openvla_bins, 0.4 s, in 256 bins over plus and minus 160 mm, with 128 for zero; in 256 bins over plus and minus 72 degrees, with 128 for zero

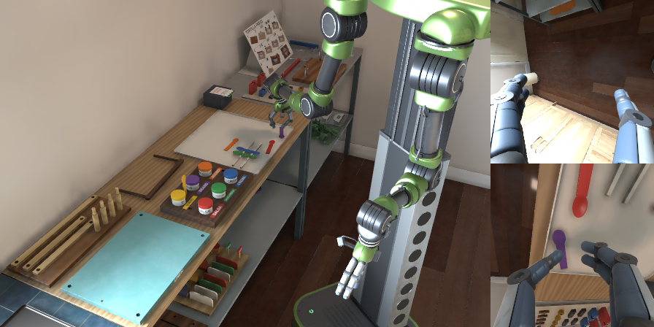R 157 -182 2464, -16 71 69, -99 -15 -7, 26, tips 0 -22 146, 12 21 146, -12 21 147. L 300 356 1504, -35 93 11, 43 6 90, 126, tips 0 75 145, 12 -74 147, -12 -74 147. Base. Camera 1305, 0 -83 -56

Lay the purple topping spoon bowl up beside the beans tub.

137 132 146 121 134 124 52 128 128 128 128 128 128 128 128 128 128 128 128 128 128 128 255 128 128 128 128 128 128 128 128 128 128 128 128
